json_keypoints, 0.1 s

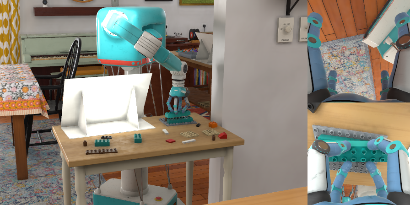R 339 -193 810, -1 0 -100, -100 -10 1, 39, tips 0 -26 122, 27 0 122, 0 27 122, -26 0 122. L -131 349 477, 7 -3 -100, 97 -22 8, 126, tips 0 73 123, 73 0 123, 0 -73 123, -73 0 123. Base. Camera 1049 -2121 1339, -39 89 -23, 92 40 0
{"right": {"points": [340.3, -192.6, 930.4, 368.9, -190.0, 810.2, 309.9, -195.8, 810.7], "thumb": [0.0, -25.7, 121.5], "index": [27.3, 0.0, 122.5], "middle": [0.0, 26.9, 122.1], "ring": [-26.1, 0.0, 122.2]}, "left": {"points": [-139.5, 353.0, 596.2, -60.0, 333.1, 482.1, -202.1, 365.4, 471.1], "thumb": [0.0, 72.7, 123.1], "index": [72.8, 0.0, 123.1], "middle": [0.0, -72.8, 123.1], "ring": [-72.8, 0.0, 123.1]}, "base": [0.0, 0.0, 0.000]}

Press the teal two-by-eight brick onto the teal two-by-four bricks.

{"right": {"points": [343.4, -173.5, 924.1, 364.5, -173.9, 803.9, 320.2, -173.3, 804.3], "thumb": [0.0, -4.7, 110.6], "index": [-5.7, 0.0, 103.5], "middle": [0.0, -5.1, 103.2], "ring": [6.9, 0.0, 102.2]}, "left": {"points": [-139.4, 352.7, 596.3, -60.0, 332.9, 482.1, -202.1, 365.1, 471.2]}}
